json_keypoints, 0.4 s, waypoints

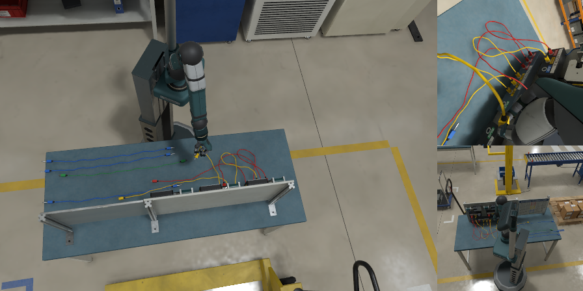R 300 -301 1184, -30 -51 -81, 90 13 -42, 0, tips 15 36 124, 16 58 125, 7 45 63. Base. Camera 451 -880 2802, -4 38 -92, 93 36 11
{"arm": {"points": [336.2, -239.2, 1280.5, 291.2, -301.9, 1188.1, 309.4, -299.2, 1179.5], "thumb": [14.7, 36.4, 123.6], "index": [15.9, 58.4, 125.0], "middle": [6.8, 45.1, 62.7]}, "base": [0.0, 0.0, 0.000]}

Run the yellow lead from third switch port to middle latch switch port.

{"arm": {"points": [372.3, -203.9, 1283.4, 330.9, -267.4, 1189.8, 347.9, -262.0, 1180.8], "thumb": [19.1, 69.0, 107.7], "index": [22.5, 26.2, 107.9]}, "base": [0.1, 0.0, 0.000]}
